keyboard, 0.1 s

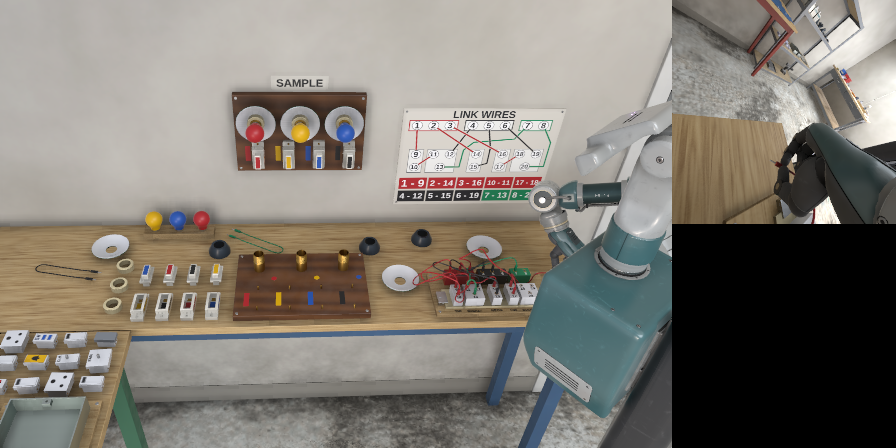R 612 1014 1070, -7 98 -18, 78 -5 -62, 0, tips 18 38 106, 19 53 108, 7 45 63, -10 43 56, -22 41 51. Base. Camera 1916, 2 63 78, 100 -3 0

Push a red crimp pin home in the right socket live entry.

> a8 r6 s2 k2 e6 j3
